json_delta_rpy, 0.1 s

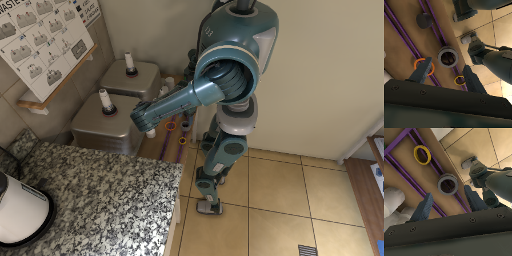R 209 -288 77, -1 0 -100, -94 35 1, 68. L 213 -24 78, -1 -1 -100, -80 61 0, 68. Base. Camera 73 738 927, 9 -64 -77, -99 -16 2

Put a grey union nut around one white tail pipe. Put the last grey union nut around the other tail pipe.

{"right": {"position": {"x": 0.0, "y": 0.0, "z": -6.0}}, "left": {"position": {"x": 0.0, "y": 0.0, "z": -6.0}}}
